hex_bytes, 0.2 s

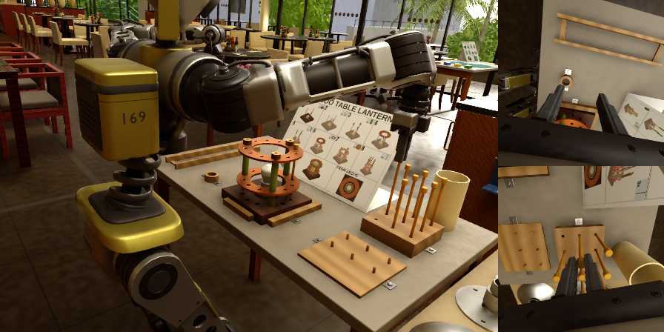R 414 329 922, 0 100 0, 66 0 75, 12. L -101 295 1238, 1 100 0, 79 -1 62, 51. Base. Camera 1297, 3 38 92, 100 -7 0

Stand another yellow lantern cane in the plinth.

8BB7E967F800800800FEF800800800800800800884800800800
